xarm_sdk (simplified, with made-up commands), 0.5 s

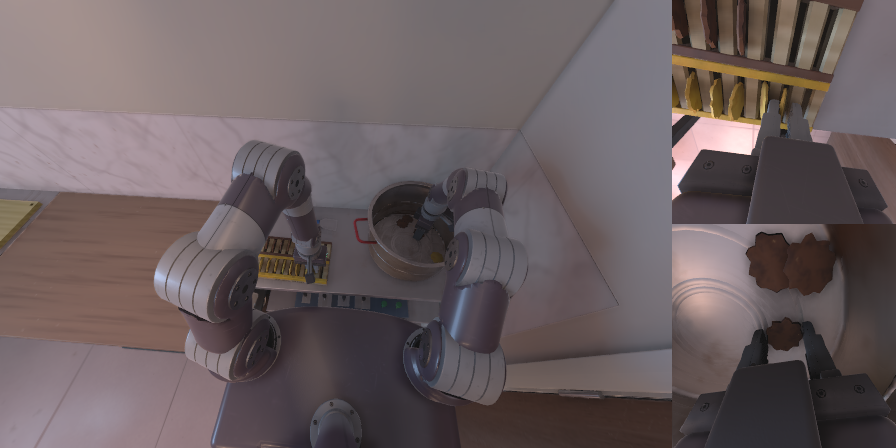R 526 -279 816, 0 0 -100, 87 -50 0, 44. L 326 108 859, 0 -1 -100, -3 -100 0, 13. Base. Camera 13 5 1612, 55 5 -84, 9 -100 0
right.set_servo_cartesian([525.7, -278.9, 815.9, -180.0, 0.0, 60.3])
right.set_gripper_position(398)
left.set_servo_cartesian([325.8, 108.2, 859.2, 179.7, -0.2, -1.6])
left.set_gripper_position(121)
base.move(0.0, 0.0, 0.0)

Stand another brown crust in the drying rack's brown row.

right.set_servo_cartesian([519.1, -266.3, 841.0, -179.4, -4.5, 63.1])
right.set_gripper_position(373)
left.set_servo_cartesian([331.9, 99.8, 882.2, 175.8, -1.0, -2.5])
base.move(-0.1, -0.1, 0.0)
